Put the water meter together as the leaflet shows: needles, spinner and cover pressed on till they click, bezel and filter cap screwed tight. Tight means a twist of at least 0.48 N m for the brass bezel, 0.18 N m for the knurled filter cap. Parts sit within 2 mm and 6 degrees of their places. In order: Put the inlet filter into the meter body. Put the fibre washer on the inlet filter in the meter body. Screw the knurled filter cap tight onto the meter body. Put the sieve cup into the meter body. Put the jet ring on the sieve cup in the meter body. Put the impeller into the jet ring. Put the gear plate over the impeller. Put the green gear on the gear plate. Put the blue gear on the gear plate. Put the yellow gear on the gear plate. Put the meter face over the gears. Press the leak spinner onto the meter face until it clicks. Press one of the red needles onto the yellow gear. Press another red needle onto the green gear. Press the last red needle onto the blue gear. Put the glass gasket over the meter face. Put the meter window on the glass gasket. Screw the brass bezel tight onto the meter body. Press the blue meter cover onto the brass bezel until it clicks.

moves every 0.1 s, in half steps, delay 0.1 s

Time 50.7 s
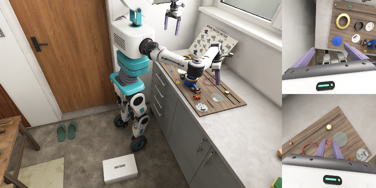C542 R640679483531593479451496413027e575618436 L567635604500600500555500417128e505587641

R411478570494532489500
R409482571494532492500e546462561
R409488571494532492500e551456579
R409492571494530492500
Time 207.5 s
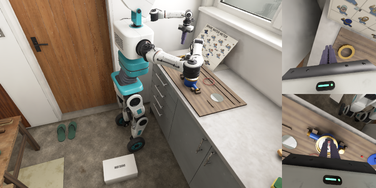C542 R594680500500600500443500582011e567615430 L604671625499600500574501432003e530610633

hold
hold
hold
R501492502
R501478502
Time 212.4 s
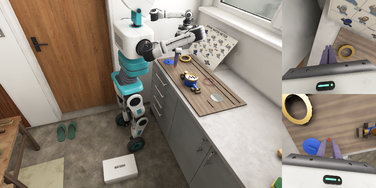C542 R579692563500600500490500401023e587595494 L604671625499600500574501432003e530609633

R500512500
hold
hold
R500500500500500500485
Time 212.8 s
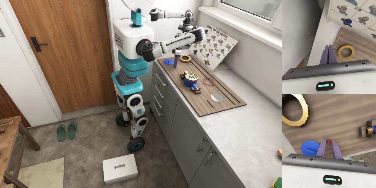C542 R579696562500600500486500401023e588597495 L604671625499600500574501432003e530609633

hold
hold
hold
hold
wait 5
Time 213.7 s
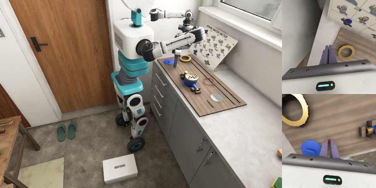C542 R579696562500600500486500401011e588597495 L604671625499600500574501432003e530609633

hold
R500500500500500500497
R500500500500500500497
R500500500500500500497
R500500500500500500497
R500498500500500500497
R502484499500498500497
R502468492500492500497
R509450466500472500500
R518440436500448500497
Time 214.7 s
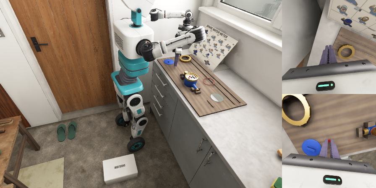C542 R580691561500600500492500400011e587595493 L604671625499600500574501432003e530609633

R526444413498428501497
R528452404498412501497
R527458402498406501497
R526464404498404501497e475512398
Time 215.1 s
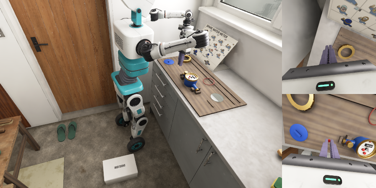C542 R585679542500600500547500412011e586593472 L604671625499600500574501432003e530609633

R527470406498404501500e470516405
R529474405497404499497e465524410
R531478400497404499500e459530411
R530480395498404501500
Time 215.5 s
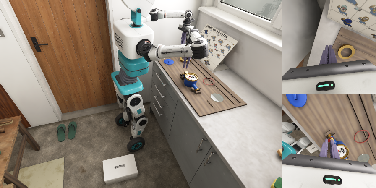C542 R591673521501600500594499465011e579598450 L604671625499600500574501432003e530609633

R529484394496416502500
R529490401497430499497
R521500430497452499500
R513508457497474499500
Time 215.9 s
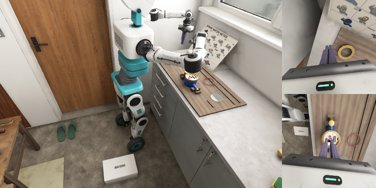C542 R597670500501600501597499523011e568607432 L604671625499600500574501432003e530609633

R506508481
R502504495498498501500
hold
hold
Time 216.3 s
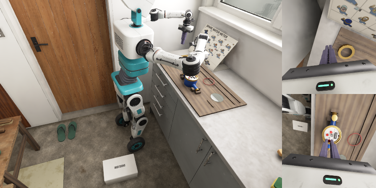C542 R598671496500600500595500530011e565610429 L604671625499600500574501432003e530609633

R502512499
R502524499
R502528499
R500526500502500499500
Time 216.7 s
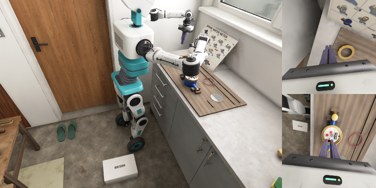C542 R598674496500600499595500530011e566610429 L604671625499600500574501432003e530609633

R500522500
R500518500
R501516502500500500497
R500514500
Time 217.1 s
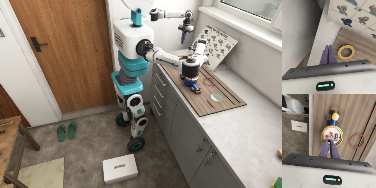C542 R598679496500600500595499530011e565612428 L604671625499600500574501432003e530609633

R500508500
R500504500500500500497
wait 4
R500506500
R500510500
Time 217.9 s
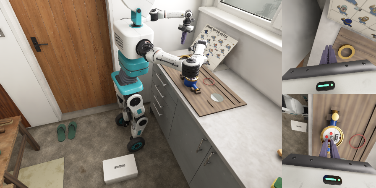C542 R599680496501600500595499530011e565612428 L604671625499600500574501432003e530609633

R500514500
R499516498
R499518498
R500520500
hold
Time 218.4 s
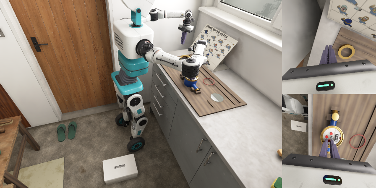C542 R598680496501600500595499530011e565612428 L604671625500600500574501432003e530609633

hold
R500516500
R500510500
R500506500
R500502500
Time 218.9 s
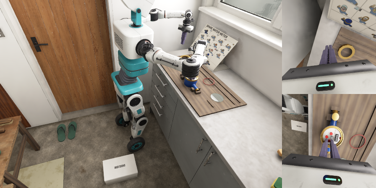C542 R598680496501600500595499530011e566612429 L604671625499600500574501432003e530610633

hold
hold
R500502500500500500510
R500502500500500500504
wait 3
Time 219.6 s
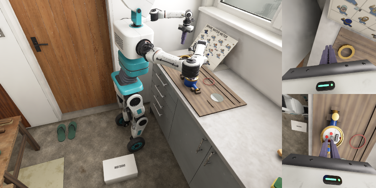C542 R598680496501600500595499530015e565613428 L604671625499600500574501432003e530609633

hold
R500494500
R500478500
R519468506502514499527e505478509
R554470517504540500500e520470525
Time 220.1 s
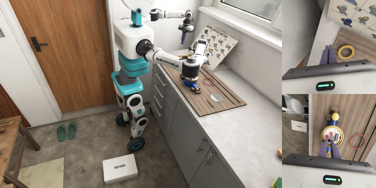C542 R598678496500600500595500530015e565612428 L604671625499600500574501432003e530609633

R579480526506564499500
R588496530508584498500
R590510529509594495500
R589522527508598494500
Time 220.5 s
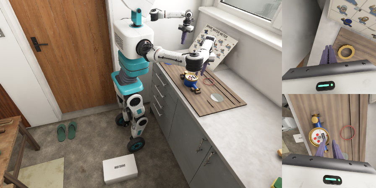C542 R613674501502600504599499486038e571607435 L604671625499600500574501432003e530609633

R584536526507596492500e532496544
R580550523507590492500e531498545
R566552517505572493500
R541544510502546495500
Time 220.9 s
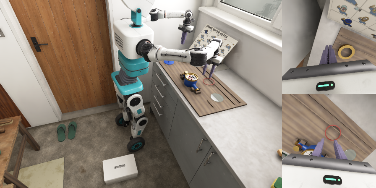C542 R632681506509600505566498425042e578606445 L604671625499600500574501432003e530609633

R521530505500524496500
hold
hold
hold
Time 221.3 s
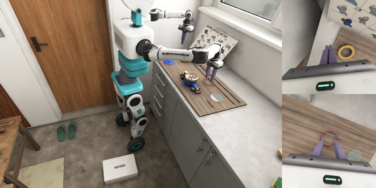C542 R637688508512599503547497412042e581607450 L604671625499600500574501432003e530609633

hold
R501512502502504499500
R505526504501510502500
R506536503501510502500
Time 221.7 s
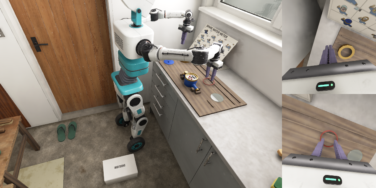C542 R638688508513599503546497411042e581607449 L604671625499600500574501432003e530609633

R505536502501508502500
R503524501
R501512502500502500515
hold
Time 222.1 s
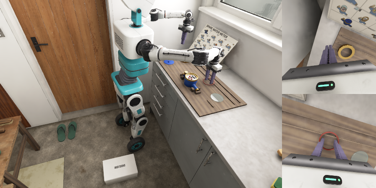C542 R639695508511599503541498409042e583610452 L604671625499600500574501432003e530609633

hold
hold
hold
hold
